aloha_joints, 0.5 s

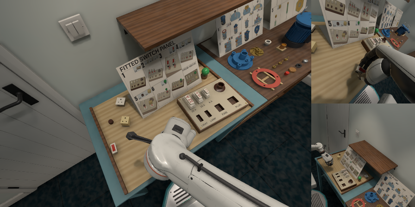R joints -25 -22 137 -55 71 80, 418 59 93, 2 13 -99, 55 -83 -10, 18, tips 21 48 176, 34 87 177, 9 87 177, -14 61 79, -31 59 72. Torso joints 370. Base. Camera 262 146 701, 49 -17 -85, -46 -89 -9
[-0.441, -0.391, 2.400, -0.959, 1.237, 1.405, 0.13, 0.021, 0.048, 0.176, 0.034, 0.087, 0.177, 0.009, 0.087, 0.177, -0.014, 0.061, 0.079, -0.031, 0.059, 0.072, 0.370, 0.000, 0.000, 0.000]

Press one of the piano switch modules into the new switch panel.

[-0.022, -0.337, 2.321, -0.905, 1.230, 1.424, 0.02, 0.024, 0.079, 0.164, 0.032, 0.073, 0.173, 0.008, 0.072, 0.171, -0.014, 0.061, 0.079, -0.030, 0.059, 0.072, 0.370, 0.000, 0.000, 0.000]
